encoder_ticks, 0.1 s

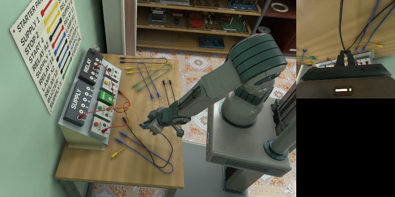R joints -64 37 -36 144 23 -20 30, 440 124 866, 57 -15 -81, 25 97 0, 10. Torso joints 535. Base. Camera 366 653 1692, 9 -63 -77, -98 -20 6
1314,2468,1642,3687,2315,1820,2385,10,535,0,0,2048

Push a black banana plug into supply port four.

1327,2328,1571,3637,2263,2078,2295,0,535,0,0,2048
